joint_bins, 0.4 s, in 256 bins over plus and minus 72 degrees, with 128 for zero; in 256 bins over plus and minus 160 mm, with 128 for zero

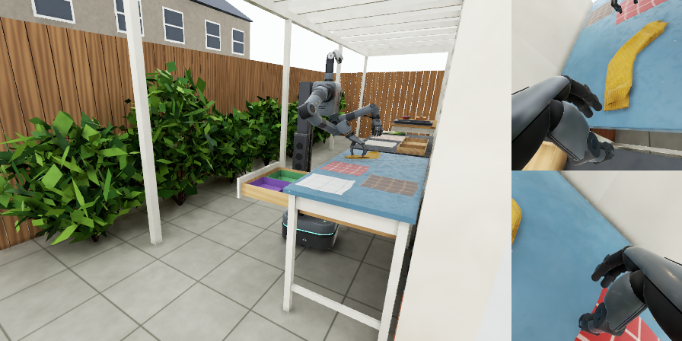R joints -17 71 -49 137 -17 -55 82, 344 -210 874, 4 0 -100, 100 3 4, 54, tips 17 12 124, 27 82 124, 6 82 124, -16 82 121. L joints -8 30 16 120 68 -97 -54, 416 340 943, -2 -1 -100, -43 90 0, 52, tips 17 -13 124, 27 -81 125, 6 -81 124, -16 -81 121. Torso joints 743. Base. Camera 499 -2194 1297, -42 86 -29, 90 44 1

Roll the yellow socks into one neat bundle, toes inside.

129 128 128 127 129 128 128 144 128 128 128 128 128 128 128 128 128 128 128 128 128 128 128 128 127 128 129 138 128 128 128 128 128 128 128 128 128 128 128 128 128 79 122 152
